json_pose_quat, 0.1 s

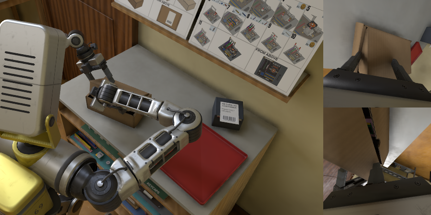R 407 95 111, 39 62 -68, -85 -6 -53, 0. L 486 127 111, 5 -51 -86, 12 -85 51, 86. Base. Camera -213 -483 929, 63 29 -72, 49 -87 7
{"right": {"position": [0.407, 0.095, 0.111], "rotation": [0.395, -0.727, 0.560, 0.039], "gripper": 0.000}, "left": {"position": [0.486, 0.127, 0.111], "rotation": [0.266, 0.962, 0.067, 0.007], "gripper": 0.086}, "base": [0.000, 0.000, 0.000]}

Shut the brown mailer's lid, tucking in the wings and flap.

{"right": {"position": [0.412, 0.095, 0.106], "rotation": [0.394, -0.727, 0.562, 0.037]}, "left": {"position": [0.486, 0.125, 0.104], "rotation": [0.259, 0.963, 0.068, 0.004], "gripper": 0.087}}
